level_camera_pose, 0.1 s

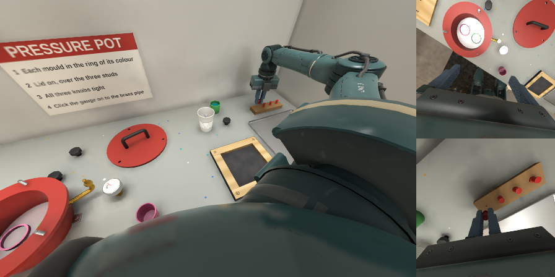R 249 399 623, 1 100 1, 100 -1 4, 12. L -343 124 103, 0 100 0, 74 0 67, 110. Base. Head -42 47. Camera 462, 0 73 68, 100 0 0
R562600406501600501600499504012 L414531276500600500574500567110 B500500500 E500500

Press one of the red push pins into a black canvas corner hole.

R558592400501600500600499508000
